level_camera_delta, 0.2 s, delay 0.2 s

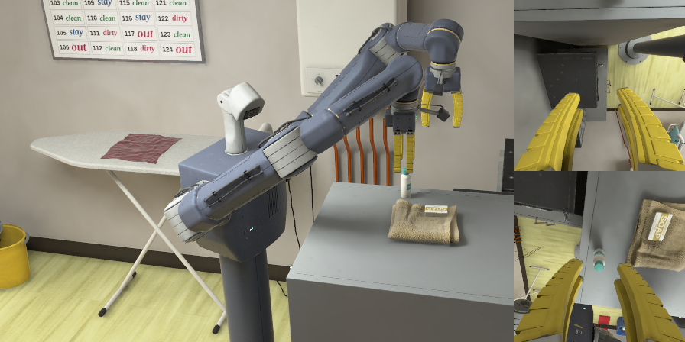R 310 850 1693, 0 100 0, -24 0 -97, 56. L 440 819 1862, 0 100 0, -97 0 23, 60. Camera 946, -4 44 90, 100 8 0

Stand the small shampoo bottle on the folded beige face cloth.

R503546501500500500499 L500500500500500500499
